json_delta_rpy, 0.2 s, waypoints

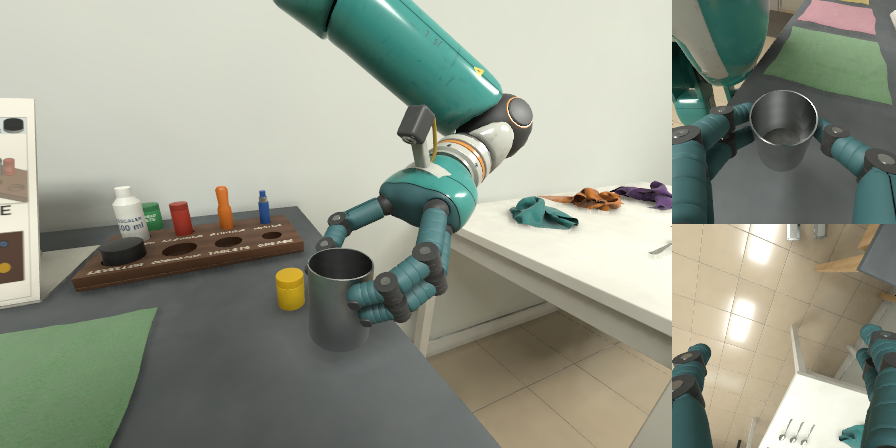R 394 -196 1211, 0 0 -100, 0 100 0, 126, tips 0 -75 146, 12 74 147, -12 74 147. L 306 195 961, -87 12 -48, 13 99 1, 45, tips 0 31 145, 12 -31 146, -12 -32 146. Base. Head 46 21. Camera 173 67 1078, 65 67 -35, 72 -70 0

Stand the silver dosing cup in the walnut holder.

{"right": {"position": {"x": 0.0, "y": 0.1, "z": -0.1}}, "left": {"position": {"x": -2.3, "y": 31.4, "z": 11.0}, "rotation": {"roll": 0.0, "pitch": 0.0, "yaw": -6.5}, "grip": 0.24, "thumb": {"thumb_x": 0.0, "thumb_y": -11.0, "thumb_z": -2.4}, "index": {"index_x": 0.0, "index_y": 7.9, "index_z": -1.6}, "middle": {"middle_x": 0.0, "middle_y": 8.7, "middle_z": -1.9}}}
